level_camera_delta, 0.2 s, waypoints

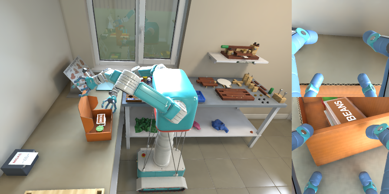R -268 827 967, -20 37 -91, -63 66 41, 89, tips 0 -53 123, 50 0 123, 0 50 123, -49 0 123. L -400 539 822, -90 42 -12, -39 -65 65, 79, tips 0 46 123, 46 0 123, 0 -46 123, -47 0 123. Base. Camera 877, 3 58 81, 100 -5 0

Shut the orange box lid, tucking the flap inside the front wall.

R501504500501500500485t500505500i500500500m500500500r500500500 L504502501500500500501t500500500i500500500m500499500r500500499 B500500500
